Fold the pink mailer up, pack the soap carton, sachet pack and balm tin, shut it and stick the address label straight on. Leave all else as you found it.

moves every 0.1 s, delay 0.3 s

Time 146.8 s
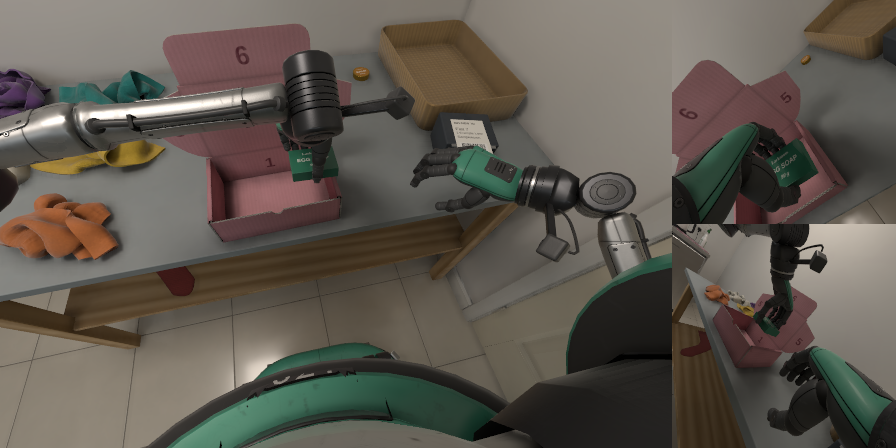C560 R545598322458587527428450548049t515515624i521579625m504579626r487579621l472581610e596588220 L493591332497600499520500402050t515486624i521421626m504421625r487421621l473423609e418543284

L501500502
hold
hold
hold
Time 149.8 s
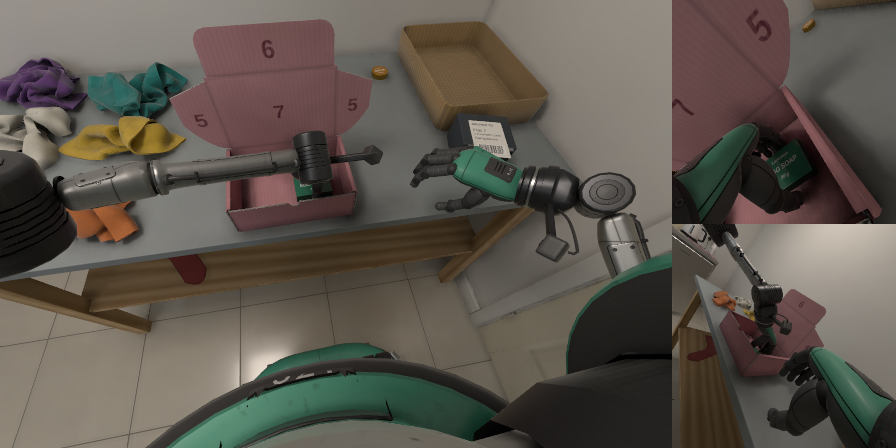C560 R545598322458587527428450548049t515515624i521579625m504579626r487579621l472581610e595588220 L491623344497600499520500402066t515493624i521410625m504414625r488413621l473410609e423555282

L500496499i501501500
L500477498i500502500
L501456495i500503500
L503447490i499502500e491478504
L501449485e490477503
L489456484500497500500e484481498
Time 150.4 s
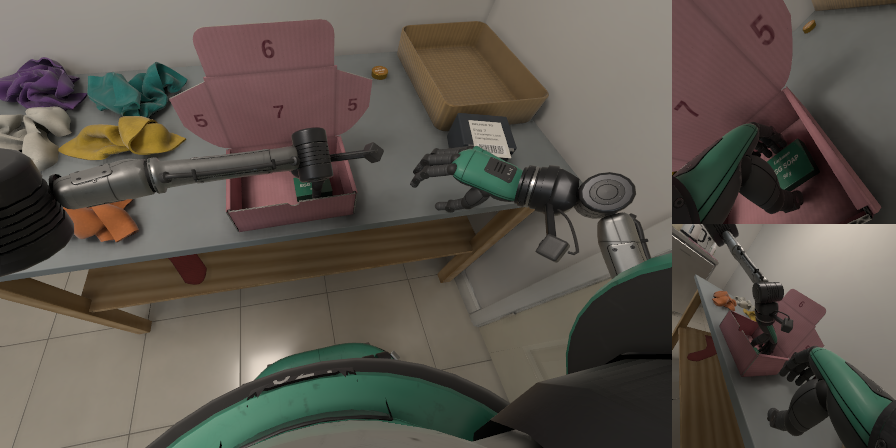C560 R545598322458587527428450548049t515515624i521579625m504579626r487579621l472581610e595588219 L491616344497600499520500402066t515493624i522411625m504413625r488413621l473410609e421552282

L474463486500493500500i500501500e477485492
L459474491500490500500e471489487
L450484496500489500500e468492482
L447489499499488500500e467495479
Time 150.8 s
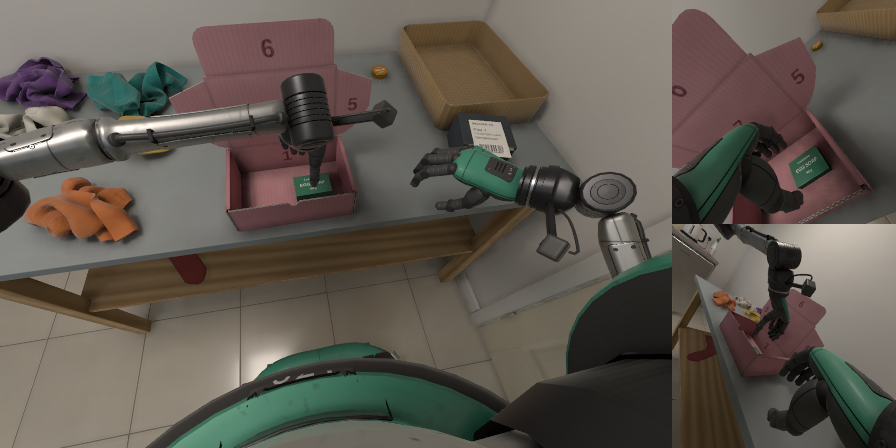C560 R545598322458587527428450548049t515515624i521579625m504579626r487579621l472581610e595588219 L488596337497600500523501403065t515493624i521413625m504413625r488413621l473410609e414544281

L447489499499488500500e470493478
L447489498500488500500e471493477
L447488498500488500500e473493476
L447489498500488500500e476494475
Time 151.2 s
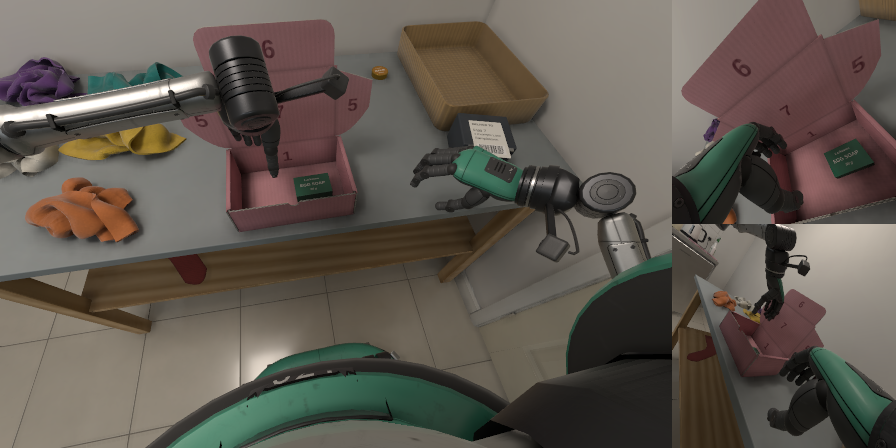C560 R545598322458587527428450548049t515515624i521579625m504579626r487579621l472581610e596588220 L467589336498600499539500408065t515493624i521413625m504413625r488413621l473410609e400541273

L447488499500488500500e479494475
L447489499500488500500e480492475
L447490498500488501500
L447490498500488501500
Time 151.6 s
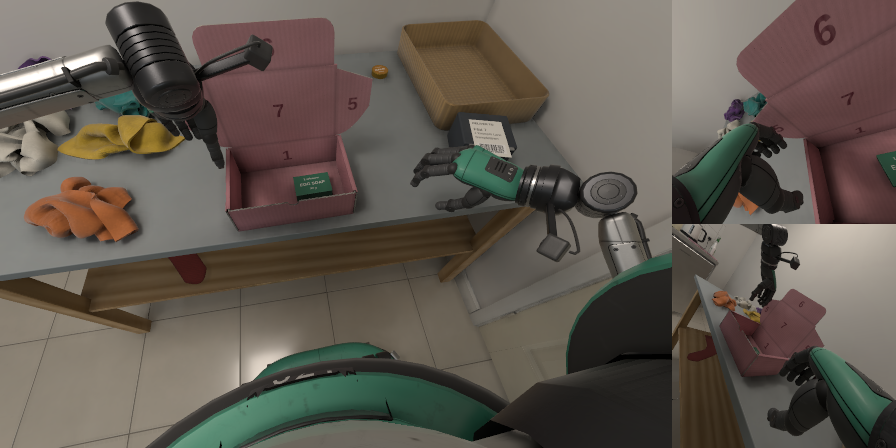C560 R545598322458587527428450548049t515515624i521579625m504579626r487579621l472581610e596588219 L444584335498600500555501416065t515493624i521413625m504413625r488413621l473410609e389538261

L447491498500487500500
L446496499500487500500
L446501499500488500500
L447507499500488500500e492497482
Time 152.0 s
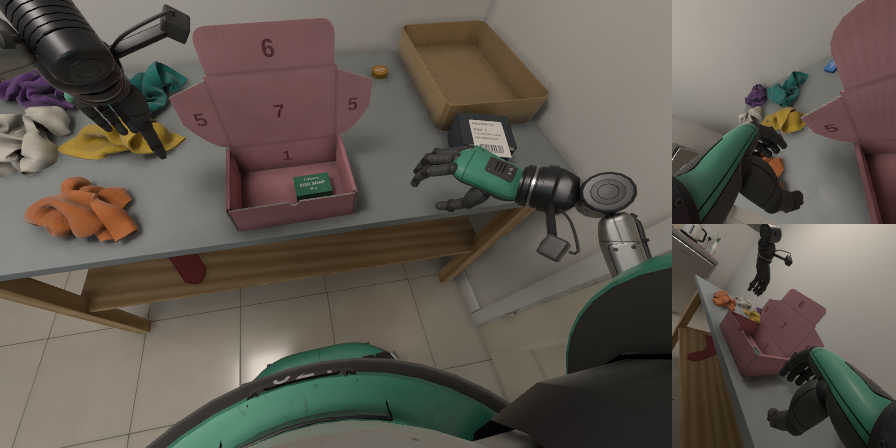C560 R545598322458587527428450548049t515515624i521579625m504579626r487579621l472581610e596588219 L421579334498600499569501428065t515493624i521413625m504413625r488413621l473410609e382535251

L448512498501487500500
L448514498501488501500
L449517498500488501500
L449517499500488500500
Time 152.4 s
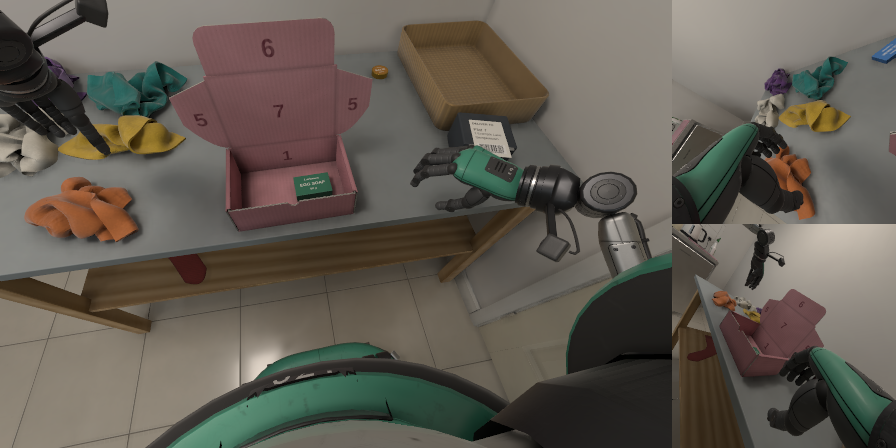C560 R545598322458587527428450548049t515515624i521579625m504579626r487579621l472581610e596588220 L398581334499600499582500442065t515493624i521413625m504413625r488413621l473410609e378535243

L449517499501488500500
L449517498501488500500
L449517498500488500500e501501502
L450517498500488501500e502501506
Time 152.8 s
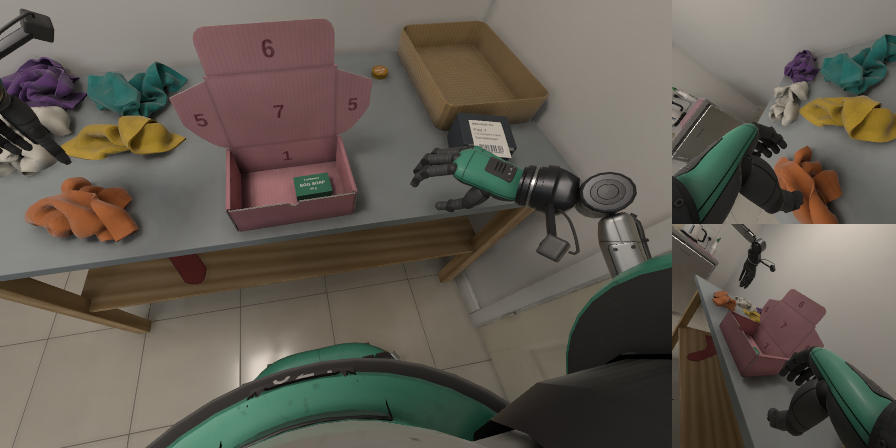C560 R545598322458587527428450548049t515515624i521579625m504579626r487579621l472581610e596588219 L375588333500600499591500458065t515493624i521413625m504413625r488413621l473410609e377537239

L450516498501488501500
L450517499501488500500
L449517499501488500500
L450517499500488501500
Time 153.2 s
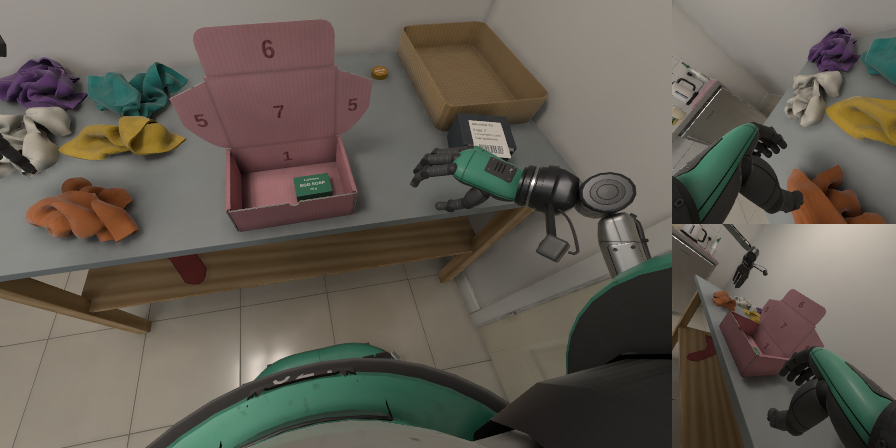C560 R545598322458587527428450548049t515515624i521579625m504579626r487579621l472581610e596588220 L353595332500600499597500475065t515493624i521413625m504413625r488413621l473410609e378538241

L454516499500489501500
L472510500501493501500
L491503500501497501500
hold
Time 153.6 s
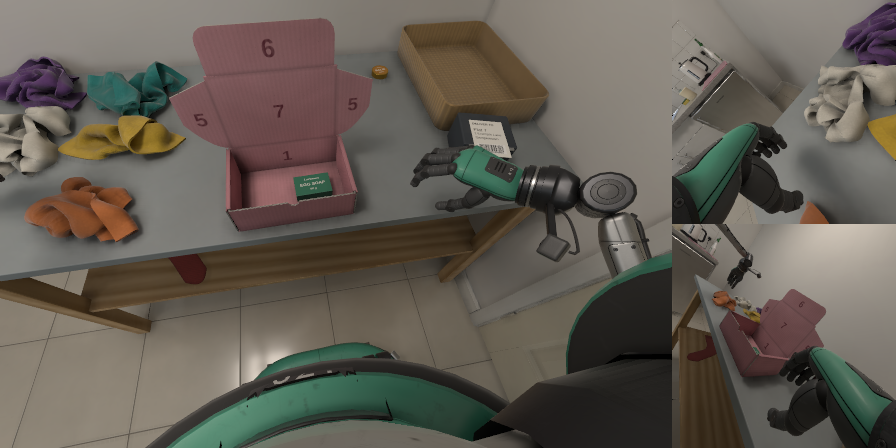C560 R545598322458587527428450548049t515515624i521579625m504579626r487579621l472581610e596588220 L331603332500600499600499493065t515493624i521413625m504413625r488413621l473410609e383542251

hold
hold
hold
L500500501
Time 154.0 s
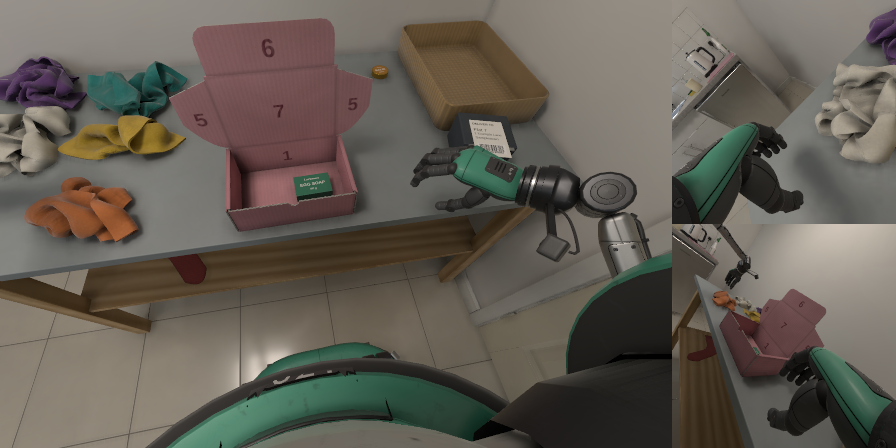C560 R545598322458587527428450548049t515515624i521579625m504579626r487579621l472581610e596588220 L326604332500600500600500498065t515493624i521413625m504413625r488413621l473410609e384543252

L501500501
hold
hold
hold
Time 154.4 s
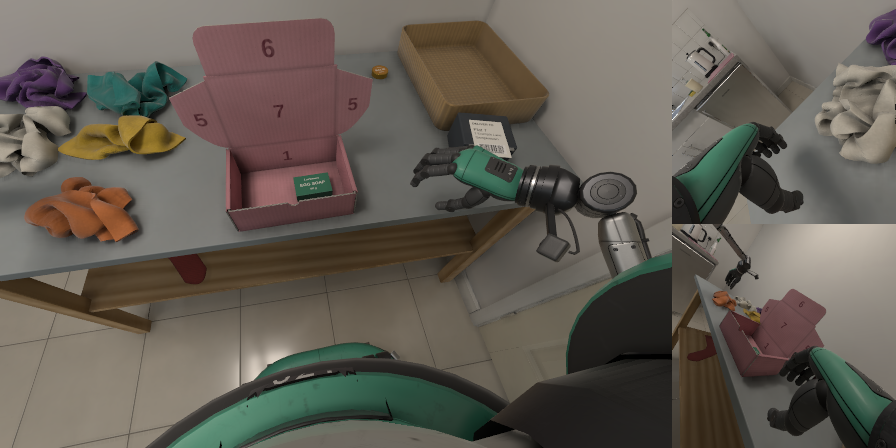C560 R545598322458587527428450548049t515515624i521579625m504579626r487579621l472581610e596588219 L326605332500600500600500497065t515493624i521413625m504413625r488413621l473410609e384543252

B501500497
L500499500 B504502488
B508503476
B513505463
B517507452
